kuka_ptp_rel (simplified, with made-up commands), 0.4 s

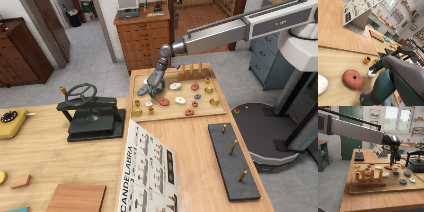R joints -14 80 270 31 -56 -56, 812 286 868, 0 0 -100, 52 85 0, 67, tips 15 7 122, 24 89 123, 6 89 123, -8 31 78, -18 32 71. Torso joints 697. Base. Camera 633 1006 1532, 17 -67 -72, -98 -15 -9

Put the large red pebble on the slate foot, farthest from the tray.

PTP_REL {A1 -1.06, A2 -0.73, A3 -10.9, A4 -0.18, A5 1.16, A6 0.65}
GRIP(67.7)
